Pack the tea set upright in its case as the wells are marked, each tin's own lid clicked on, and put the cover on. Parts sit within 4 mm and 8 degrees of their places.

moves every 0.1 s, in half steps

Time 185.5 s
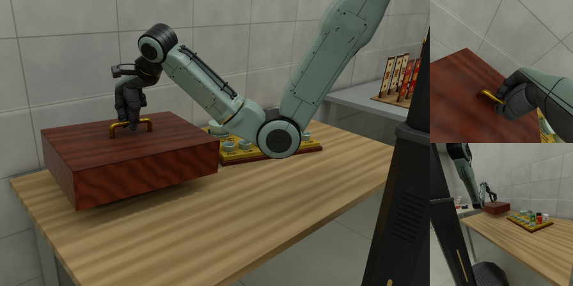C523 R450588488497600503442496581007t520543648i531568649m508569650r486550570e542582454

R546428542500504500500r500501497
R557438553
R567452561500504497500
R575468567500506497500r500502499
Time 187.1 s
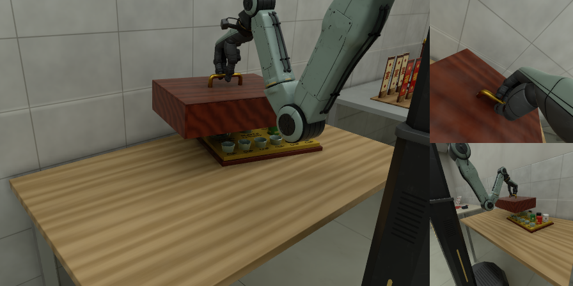C523 R516569548498600502455497589007t519543648i531569649m508569650r486552567e561583479

R579484570503506500500
R578486569501506498500
R578492569501506498500
R573506566501506498500
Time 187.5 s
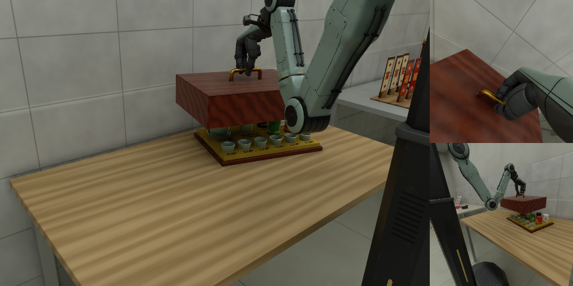C523 R533568564498600503459496591007t519543648i531569649m508569650r486552567e567581487

R567522558501506498500
R555542546
R541558535
R525570523502502501500
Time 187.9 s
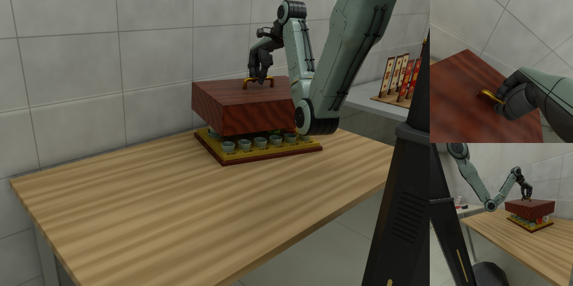C523 R544579574498600503461497592007t519543648i531569649m508569650r486552567e573582486

R514572511
R508566503
R501550498
R500532497
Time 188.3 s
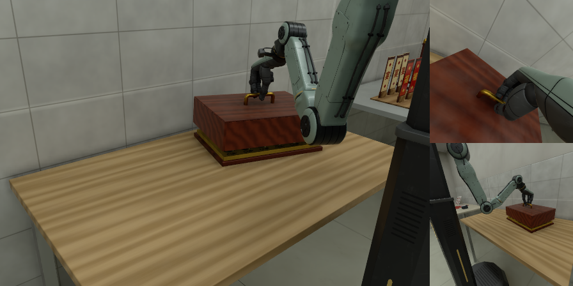C523 R546593575498600503461496592007t520543648i531569649m508569650r486552567e576585478

R498516499
R498504499
hold
hold
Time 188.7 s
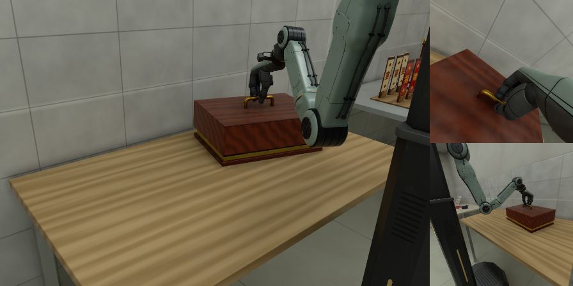C523 R545595575498600503461496592007t519543648i531569649m508569650r486552567e576585476

hold
hold
hold
hold
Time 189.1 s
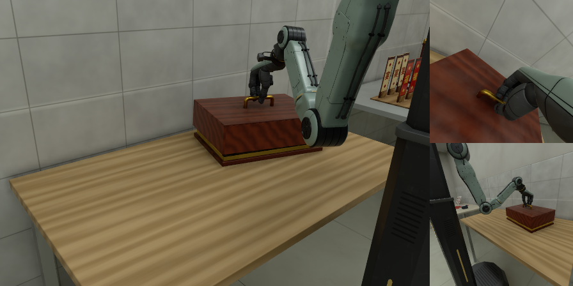C523 R545595575498600503461496592007t520543648i531569649m508569650r486552567e576585476

R501492498
hold
Rt502515495i498493498
hold
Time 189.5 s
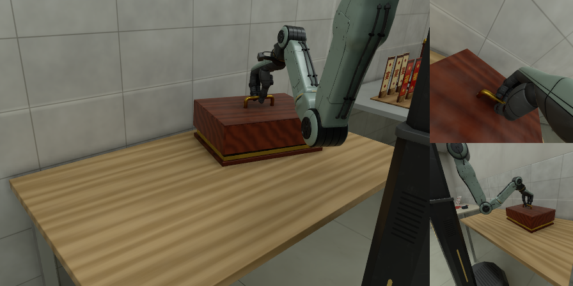C523 R546595575498600503461496592007t520543648i530569650m508569650r486552567e576585476

hold
R500498497500500497500
R500502497498502496500
R498506496
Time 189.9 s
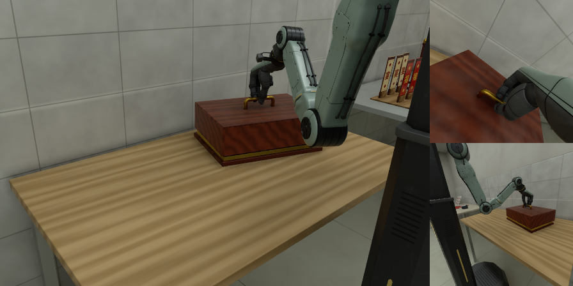C523 R546596575500600503462498593007t520543648i530569650m508569650r486552567e576585476

R500508497
R501508498
R500508500
R501512498
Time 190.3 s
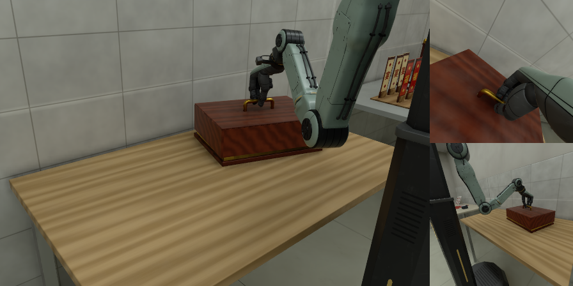C523 R545599575500600503462497593004t520545648i530568650m508568649r486552567e576586475

R501514498
R500510500t501511497m500494497
R498506499t500507498i499494498
Rt500507498
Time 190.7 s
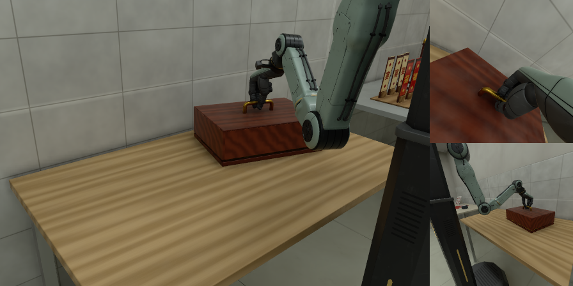C523 R545602575500600502462498593000t520549647i530567649m508565648r486552567e576586473

Rt500508497i499493498
hold
hold
R500488500
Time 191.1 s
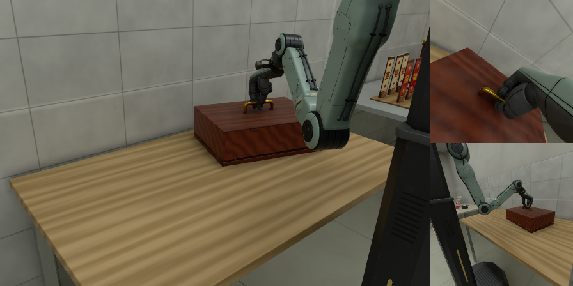C523 R545602575500600502462498593000t520548647i530566649m508565648r486552567e576586473

R500482500
R500478500
R501478498
R501476498
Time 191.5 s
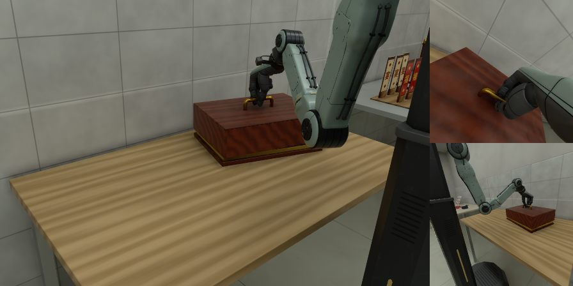C523 R545598575500600503462498593000t520548647i530566649m508565648r486552567e576586475

R501478498
R500482500
R500486500
hold
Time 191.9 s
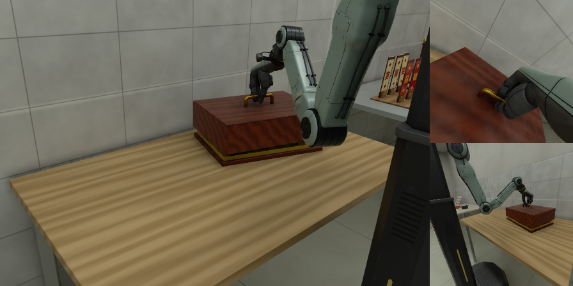C523 R545596575500600503462498593000t520548647i530566649m508565648r486552567e575585476

hold
hold
hold
hold
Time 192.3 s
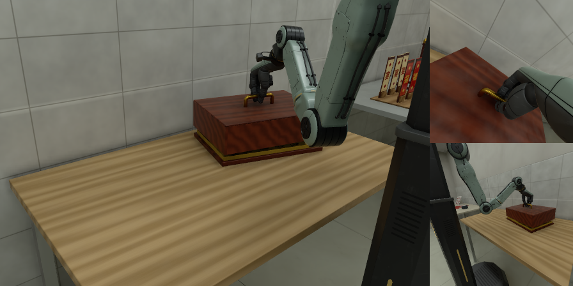C523 R546596575500600502462498593000t520548647i530566649m508565648r486552567e575585476

hold
hold
Rt499509497m500496498
hold
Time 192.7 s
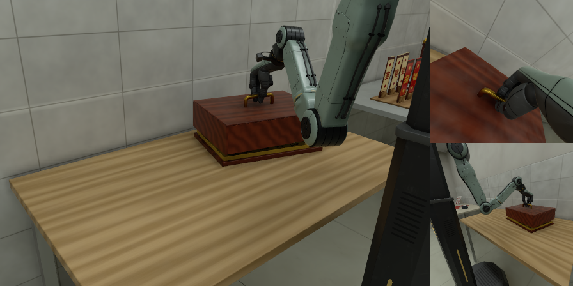C523 R546596575500600502462498593000t520548647i530566649m508565648r486552567e575585476

hold
R501502498500504500500
R502512497499506502500
R502512497499504502500
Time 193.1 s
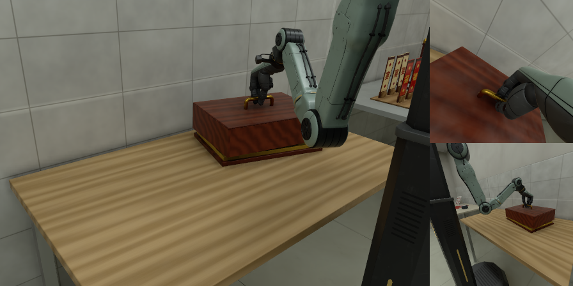C523 R546598575499600502465498594000t519548647i530565649m508566649r486552567e576586475

R501508498
R501508498
R500510497
R500510497
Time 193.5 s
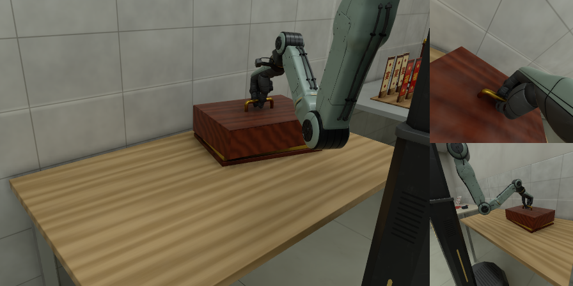C523 R546601575499600502465498594000t518550647i529564649m508564648r486552567e576586474

R501512498
R500510500t502507498i500495498m499497499
R500508500t503508498i500497499
hold
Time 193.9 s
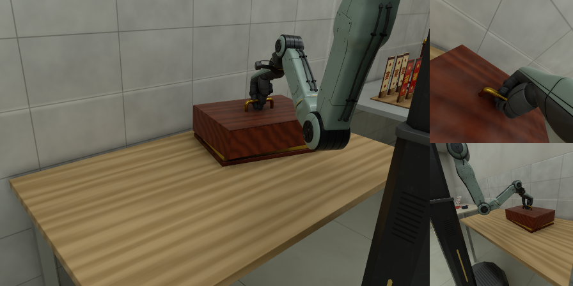C523 R546603575499600502465498594000t519552646i530563648m508564648r486552567e576586472

Ri499497499m500496499
Ri499496499
R500506500t500496502i501501501m501501502r500496512
Rt500498502i501499501m500499501
R500502500t500496502i501502501m500502501
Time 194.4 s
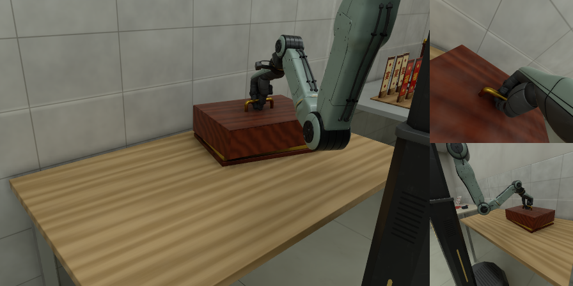C523 R546602575499600502465498594000t519551647i531564649m508564649r487548576e576586472

Rt501502499i499498499m500497499r500500502
R498502499t501509497i498495498m500494498r500500497
Rt502513496i498493498m499492497
R500492500t502512496r500500496
